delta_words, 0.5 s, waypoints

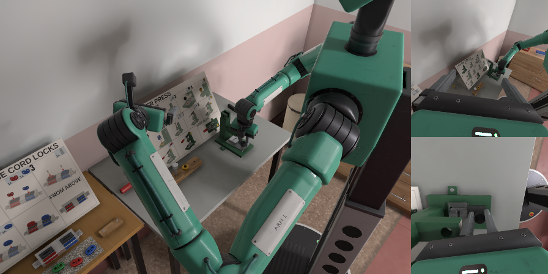R 184 1037 1091, 6 99 9, 85 0 -52, 24. L -135 511 672, 13 40 91, 98 10 -19, 110. Base. Camera 1081, 0 68 74, 100 -1 0

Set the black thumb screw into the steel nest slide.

R right 3 down 2 near 6 cw 67 close 9 L right 0 B500500500
